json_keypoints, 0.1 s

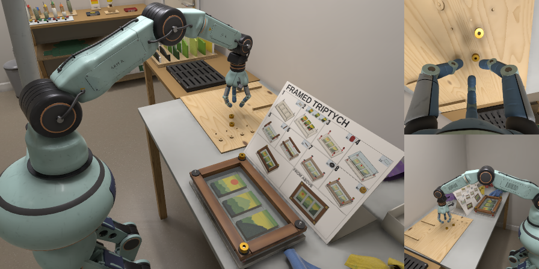R 625 171 887, 0 0 -100, -60 80 0, 34, tips 0 -27 147, 21 12 147, -21 12 147. Base. Camera 63 -712 1478, 34 73 -59, 91 -42 -1
{"arm": {"points": [624.8, 171.0, 1006.9, 641.5, 149.5, 886.9, 608.9, 193.0, 886.9], "thumb": [0.0, -26.8, 146.7], "index": [21.0, 12.5, 146.5], "middle": [-20.9, 12.4, 146.6]}, "base": [0.0, 0.0, 0.000]}

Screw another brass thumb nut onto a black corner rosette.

{"arm": {"points": [623.7, 172.1, 1004.4, 640.6, 150.7, 884.4, 607.4, 193.9, 884.4], "thumb": [0.0, -25.9, 146.7], "index": [21.1, 12.6, 146.5], "middle": [-21.0, 12.5, 146.5]}, "base": [0.1, 0.0, 0.000]}
